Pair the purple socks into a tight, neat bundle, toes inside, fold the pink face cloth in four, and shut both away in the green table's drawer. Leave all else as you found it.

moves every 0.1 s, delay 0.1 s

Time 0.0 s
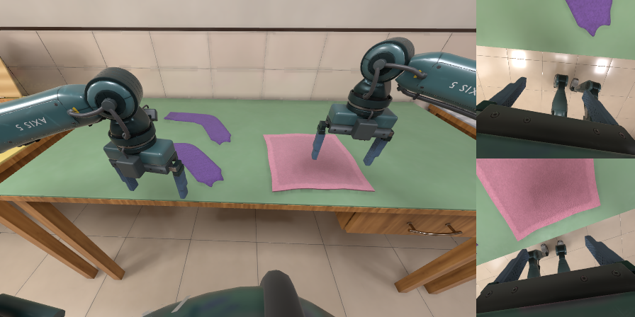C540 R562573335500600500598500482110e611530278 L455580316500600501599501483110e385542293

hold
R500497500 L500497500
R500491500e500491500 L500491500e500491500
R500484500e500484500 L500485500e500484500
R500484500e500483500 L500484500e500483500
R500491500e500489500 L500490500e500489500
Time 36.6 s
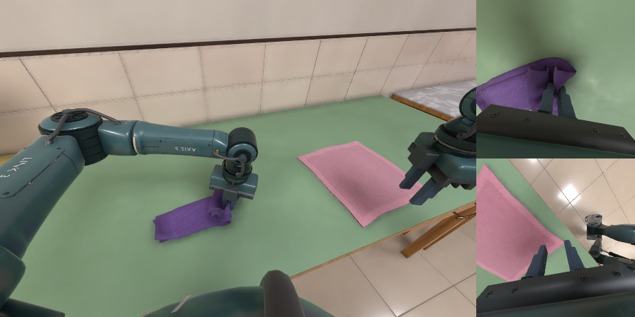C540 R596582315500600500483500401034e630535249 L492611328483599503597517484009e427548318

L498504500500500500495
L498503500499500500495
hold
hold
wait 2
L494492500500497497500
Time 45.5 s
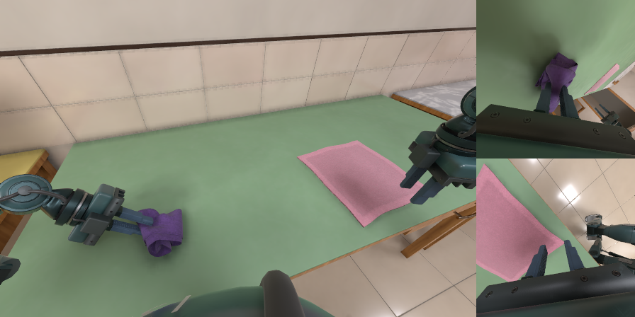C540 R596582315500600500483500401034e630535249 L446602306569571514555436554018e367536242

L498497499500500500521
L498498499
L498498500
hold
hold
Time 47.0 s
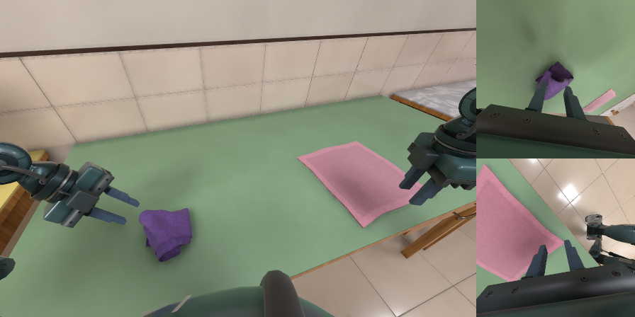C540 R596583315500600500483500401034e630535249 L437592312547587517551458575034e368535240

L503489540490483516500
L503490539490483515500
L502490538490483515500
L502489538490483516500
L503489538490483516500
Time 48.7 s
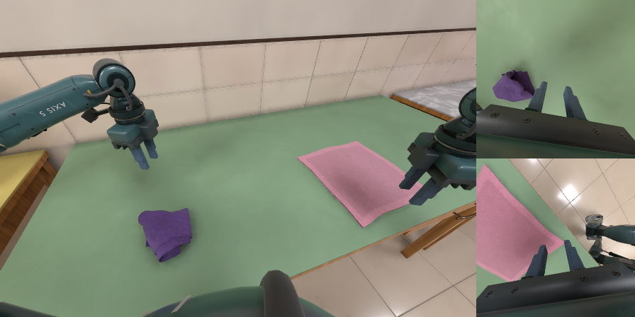C540 R596583315500600500483500401034e630535249 L439583343500600500517500598034e385545293

B501492504
B501490505
B501488506
B502486507
B502484508
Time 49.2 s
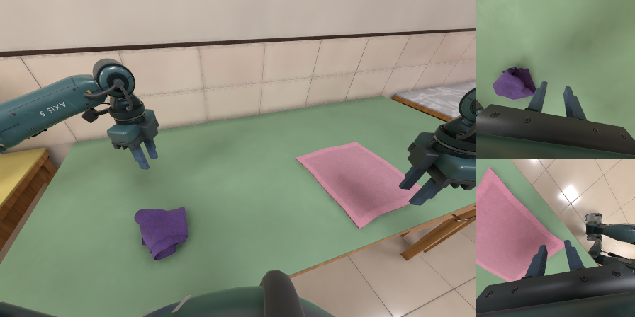C540 R596583315500600500483500401034e631535249 L439583343500600500517500598034e386545293

B502481509
B502479510
B503478511
B503476512
B503474513
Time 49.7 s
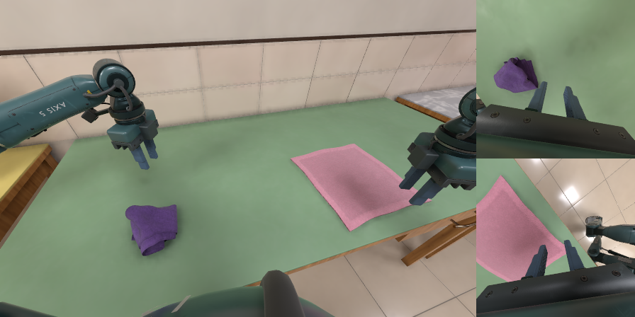C540 R596583315500600500483500401034e630535249 L439583343500600500517500598034e385545293

B503472514
B504470515
B504468515
B504467516
B504467516
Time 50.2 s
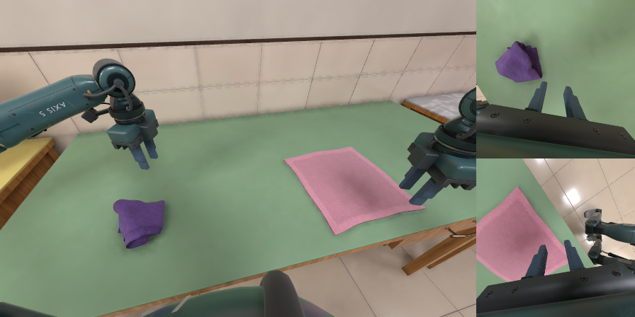C540 R596583315500600500483500401034e630535249 L439583343500600500517500598034e385545293

B504466517
B504464518
B505463519
B505462519
B505461519
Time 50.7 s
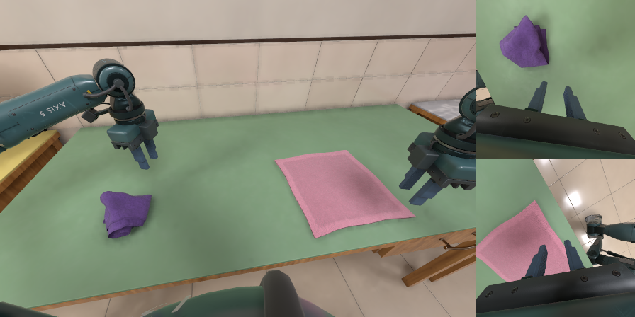C540 R596583315500600500483500401034e630535249 L439583343500600500517500598034e385545293

B505460519
B505460519
B505460519
B505460520
B505460520
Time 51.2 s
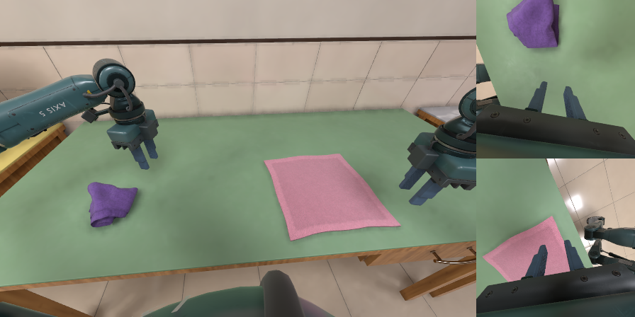C540 R596583315500600500483500401034e630535249 L439583343500600500517500598034e385545293

B505459520
B505459520
B505461520
B505461520
B505461519
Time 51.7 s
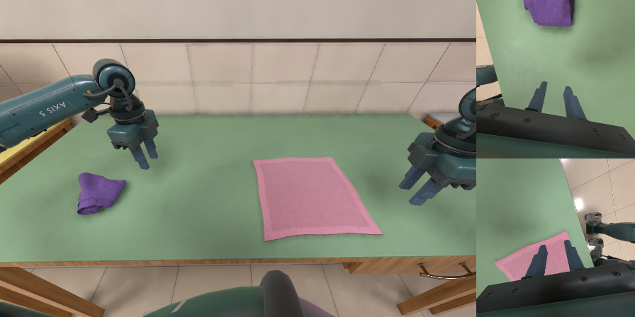C540 R596583315500600500483500401034e630535249 L439583343500600500517500598034e385545293

B505461518
B504463518
B504464518
B504465517
B505466517
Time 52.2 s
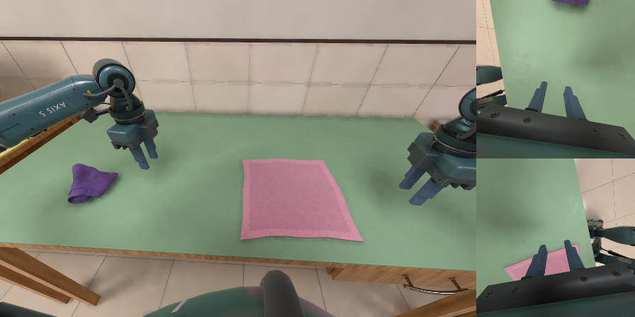C540 R596583315500600500483500401034e630535249 L439583343500600500517500598034e385545293

B504467516
B504469515
B504470515
B503472514
B503473513
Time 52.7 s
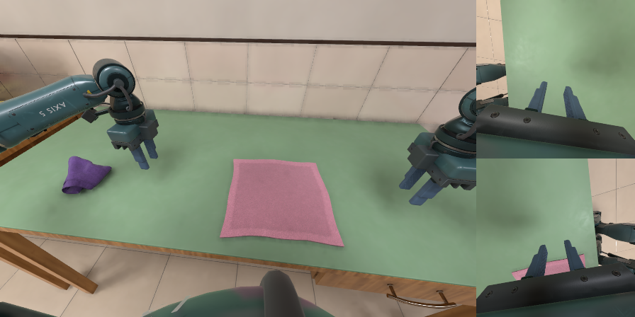C540 R596583315500600500483500401034e632535250 L439583343500600500517500598034e387545292

B503475512
B503477511
B502480510
B502482509
B502483509
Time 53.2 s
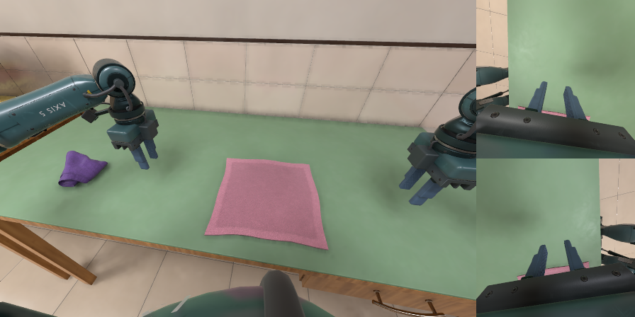C540 R596583315500600500483500401034e630535249 L439583343500600500517500598034e385545293

B502485508
B501487506
B501489505
B501492504
B501495503
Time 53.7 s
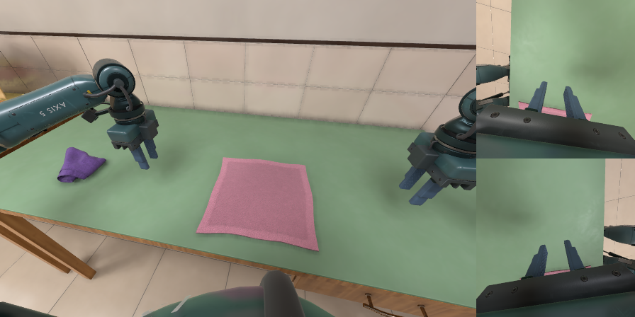C540 R596583315500600500483500401034e631535249 L439583343500600500517500598034e386545292

B500497501
hold
hold
hold
R498501503 L502501502
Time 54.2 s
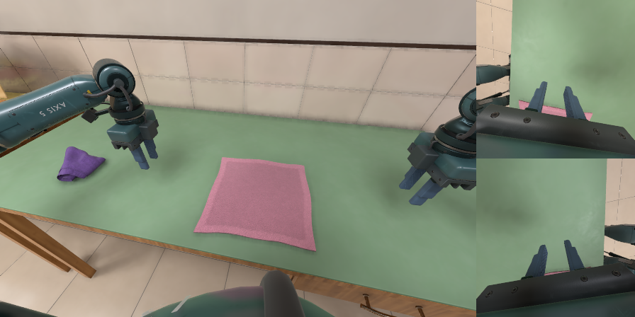C540 R596583315500600500483500401034e630535249 L439583343500600500517500598034e385545293

R486505518 L516505512
R473510535 L531509524
R467512544 L537512531
R467512544 L537512530
R468511543 L537511529
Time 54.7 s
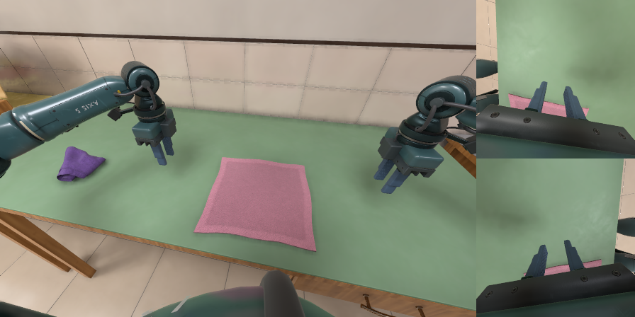C540 R587586328500600499483499401034e624535263 L449586351500600500517500598034e395547302

R467512544 L538511530
R467512544 L538512530
R467511543 L538511530
R466512544 L538511530
R468512543 L536511529
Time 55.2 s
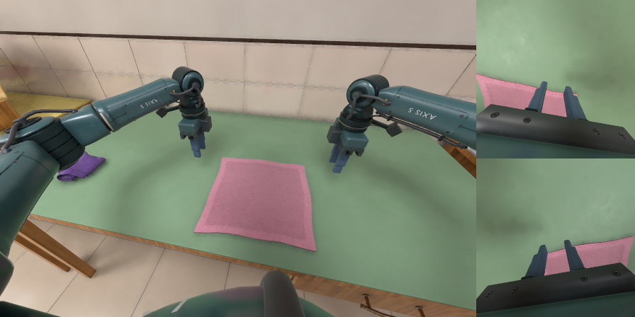C540 R569592351500600499483499402034e603538285 L470593368500600499517501598034e418549315

R472510539 L533510526
R476508534 L529508523
R480506528 L524506520
R488504516 L513503512
hold
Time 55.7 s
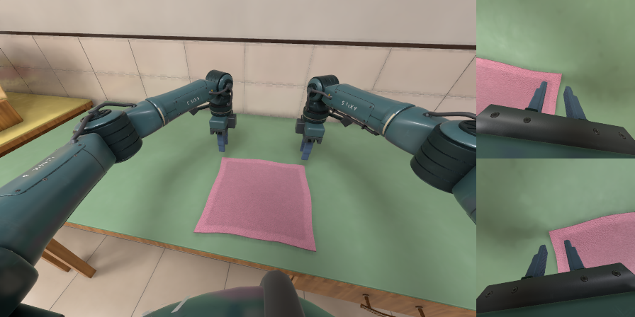C540 R554597370500600499483499402034e574541299 L486598381500600499517501598034e443548320

hold
L500500500
hold
hold
R501509499 L499509499
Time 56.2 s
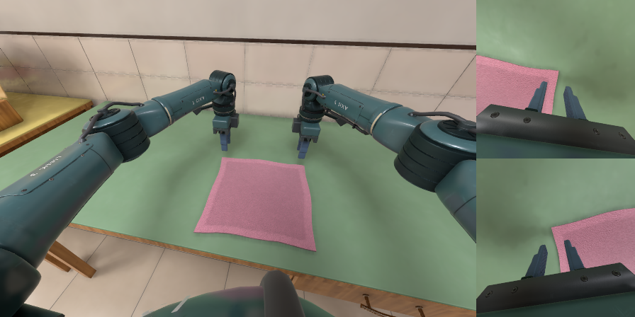C540 R553598372500600499483500402034e571542299 L487598382500600500517500598034e445548320

R503523497 L498524496
R504531497 L497531496
R504528498500500500503 L498528497500500500503
R502521498 L500521498
R501517499 L500516499
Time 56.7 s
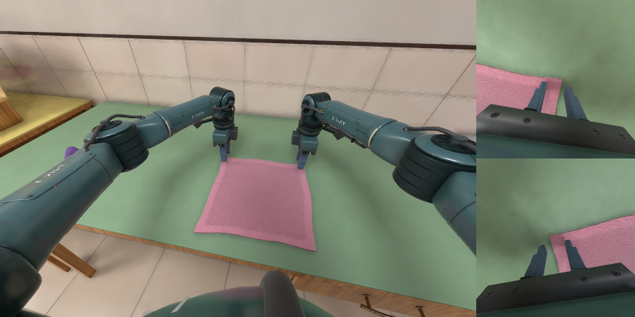C540 R555610371500600500483500402037e573547299 L486610381500600500517500598037e443553320

R500511500 L500510500
R500505500500500500492 L500505499500500500493
R500505499
R500505498500500500487 L499505498500500500492
R500505497 L499505497
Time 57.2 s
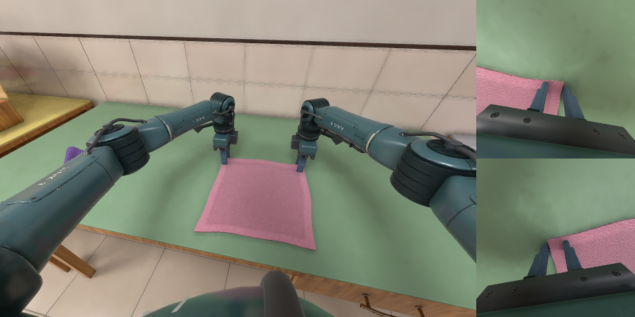C540 R555612370500600499483499401025e573549299 L486612380500600500517500598026e443555320

R500505497501500500490 L498505497500500500490
R500505496500500500490 L498505496499500501490
R500506496500500500493 L498505497500500501493
R500506496 L499505496
R500505496499500500494 L498505497500500500500
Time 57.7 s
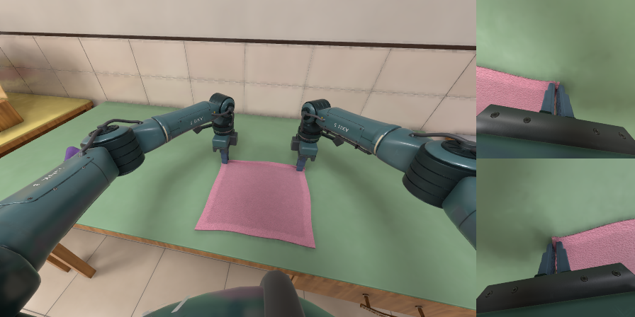C540 R554612369500600501483501401006e578549298 L486612378500600501518499598006e440555320

R500505495 L498505496499500500500
R500506495 L498505495
R500505496 L498505496
hold
hold
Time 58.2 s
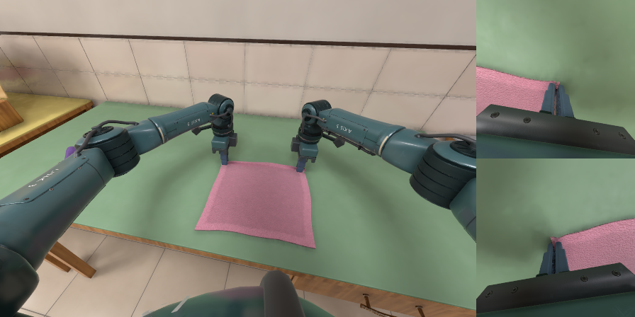C540 R554612367500600500483500401003e580549297 L486612377500600501518499598006e438556319

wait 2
R499488492500500499500 L498488493
R497471485501500499500 L497471486501500500500
R495461480503500500500 L496461480503500500500
R493463476503500500500 L495463475503500500500
R493469471503500499500e525478488 L495469471503500499500
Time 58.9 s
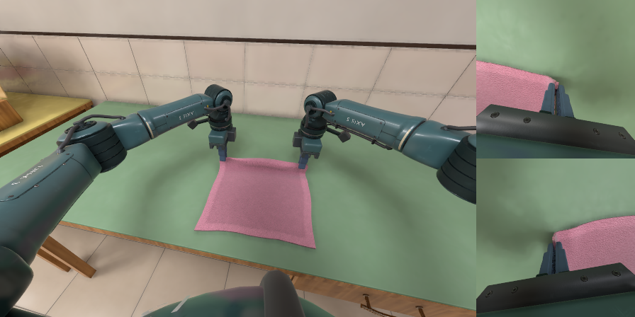C540 R552602361500600503483503402003e588543294 L485602371500600503518497598006e431552319

R492475467504500499500 L494475468504500499500
R491481463505500499500 L493481463505500499500
R490486461506500499500 L492487461505500499500
R490492459506500499500 L492492460505500499500
R491496459506500499500 L492496459506500499500
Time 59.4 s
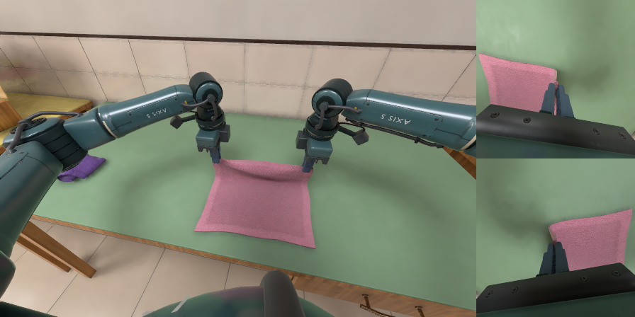C540 R548590343503599512483512402003e602535286 L482590353502599512518488598006e415549314

R491502459507500499500 L491502459507500499500
R491506460507500499500 L491507460507500498500
R491511461508500499500 L491512462507500498500
R492515462508500499500 L492516463508500498500
R493521465508500499500e502506498 L492520466508500499500
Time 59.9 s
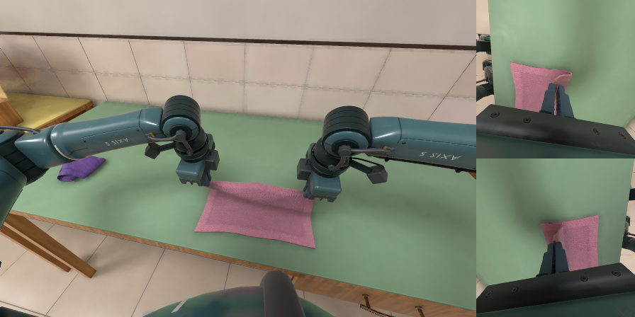C540 R543592321505597526483526405002e610535280 L477592331505597525517474595006e402551307

R494525469508500499500 L493525469508500499500
R495525476507500499500 L494526477506500499500
R497524484505500499500 L496524485504500499500
R499523490503500499500 L497523490503500499500
R499520493502500500510 L498520493502500499503
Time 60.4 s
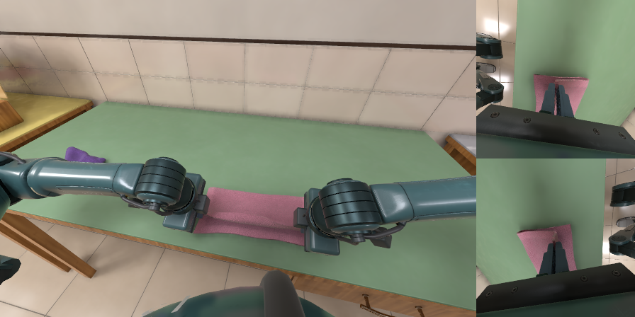C540 R540604306507592538484539409002e610541280 L474605317506592538516461591006e396558301

R500511496501500500506 L498511497
R500502499500500500511 L499502499500500500509
R500498500 L500498500
R500497501500500500512 L500497501500500500508
R500497500 L500497501
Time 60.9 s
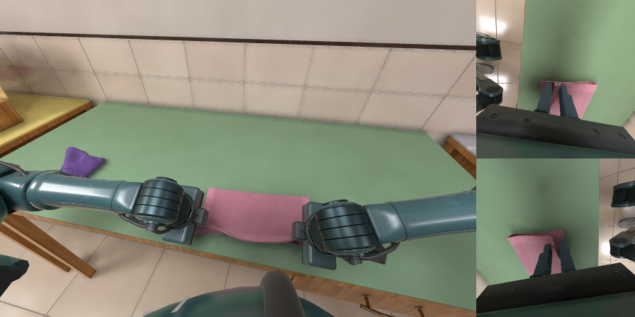C540 R540609305507592540484540410016e610544280 L473610315507591540516459590016e395561299

R500498500 L500497500
R500499500
hold
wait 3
L501500500
hold
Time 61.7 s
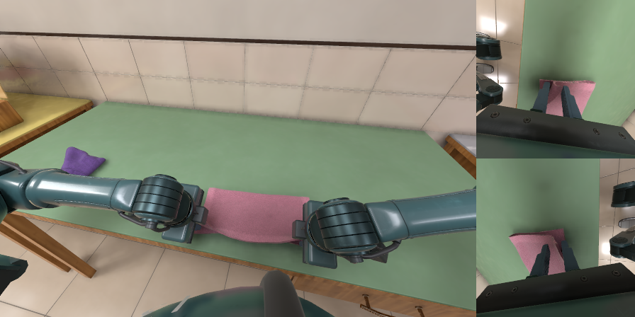C540 R540608305507592540484540410024e610544280 L473608315507591540516459590024e395561299

hold
hold
R500489496493500501500 L499488496493500502500
R501477492485499502500 L500478492485499503500
R509472491483498502500 L508475492483494503500
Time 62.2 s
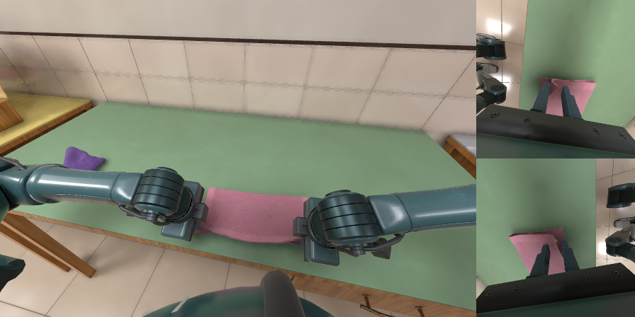C540 R540605303506594533484534407024e610542280 L473605314506594533516466593024e396560300

R520475493485496502504 L518479494486487502505
R536480496489493501500 L534487498491478501500e546497530
R548486499494491500500 L546496502496471500509e557489532
R553488500496489500500 L551499503499468500500e562482528
R553488500496489499505 L550499504500468500503e558479521
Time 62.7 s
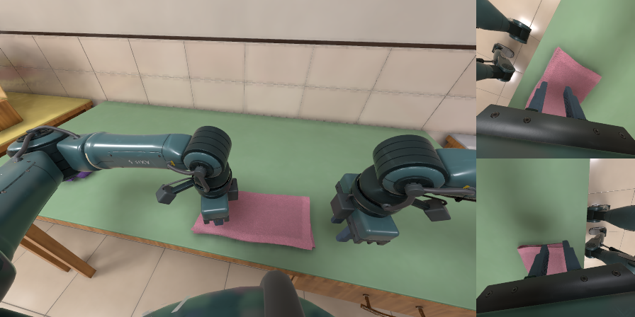C540 R557593301501599513495513401028e623535265 L490597313497599516481484597033e415554313

R553488501496489499500 L551500504499467500500e558479515
R553489501496489499500 L551500504499467499504e557485508
R553488501497489499500 L550499504500467499500e556494502
R553488501497489499505 L550499503500468499504e553500498
R553488501496489499500 L551499503500468499500
